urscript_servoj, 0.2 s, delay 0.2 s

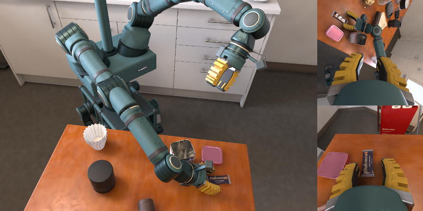R joints 2 89 -13 19 51 55 91, 833 -60 30, 40 70 -59, 87 -50 0, 50. L joints -16 50 -18 48 36 79 169, 702 27 337, 7 -67 -74, -19 -74 64, 33. Torso joints 16. Camera 1040 -452 831, -55 41 -73, 60 80 0
servoj([0.0402, 1.5475, -0.2247, 0.3374, 0.8944, 0.9680, 1.5890]) # right
rq_move(110) # right
servoj([-0.2859, 0.8641, -0.3134, 0.8449, 0.6215, 1.3772, 2.9527]) # left
rq_move(158) # left
set_torso([0.016])

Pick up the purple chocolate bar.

servoj([0.0498, 1.5660, -0.2142, 0.3346, 0.9002, 0.9566, 1.5678]) # right
rq_move(113) # right
servoj([-0.2862, 0.8634, -0.3135, 0.8460, 0.6213, 1.3766, 2.9524]) # left
rq_move(161) # left
